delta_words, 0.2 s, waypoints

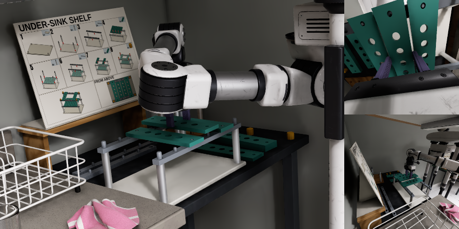R -17 385 1426, 0 100 0, -65 0 -76, 57. Base. Camera 1406, -2 25 97, 100 9 0

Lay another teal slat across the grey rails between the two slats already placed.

R down 6 away 1 tipaway 0 close 10
